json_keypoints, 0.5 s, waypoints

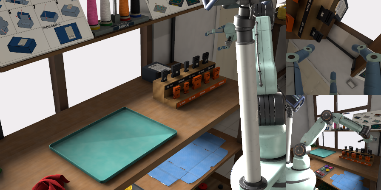R 486 -482 262, 87 -6 -49, 49 0 87, 108, tips 0 -63 147, 53 31 147, -54 31 147. Base. Camera -492 1137 879, 61 -65 -46, -73 -68 -1
{"arm": {"points": [381.2, -474.6, 321.2, 454.3, -481.3, 206.7, 516.9, -481.8, 318.2], "thumb": [0.0, -62.5, 146.9], "index": [53.3, 30.8, 146.7], "middle": [-53.6, 30.6, 146.9]}, "base": [0.0, 0.0, 0.000]}

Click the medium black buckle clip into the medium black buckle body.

{"arm": {"points": [375.3, -474.6, 315.1, 448.7, -480.8, 200.3, 511.5, -481.5, 313.8], "thumb": [0.0, -63.2, 146.8], "index": [54.2, 31.3, 146.5], "middle": [-54.6, 31.1, 146.8]}, "base": [0.1, 0.1, 0.000]}
